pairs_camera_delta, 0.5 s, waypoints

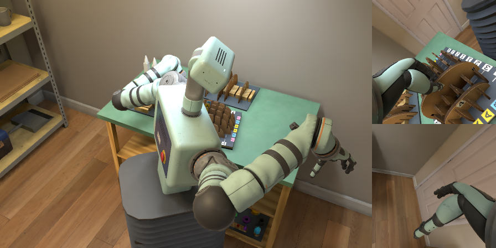R 385 127 931, 0 75 67, 97 -16 18, 81, tips 13 -10 103, 18 89 104, 3 90 105. L 20 -115 1690, 4 77 64, -91 -23 34, 0, tips 14 -34 105, 17 -47 105, 4 -46 105. Base. Camera 1190, 0 -74 -67

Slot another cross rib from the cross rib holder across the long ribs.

R: position x=+0 y=+0 z=+0 rotation rx=-0.1 ry=+0.0 rz=+0.0 | L: position x=+0 y=+8 z=+7 rotation rx=+0.1 ry=+0.0 rz=+0.0 grip=-1 thumb thumb_x=+1 thumb_y=-15 thumb_z=-6 index index_x=+0 index_y=+9 index_z=-3 middle middle_x=+0 middle_y=+6 middle_z=-3 | base forward=+0 left=+0 turn_left=+0.0
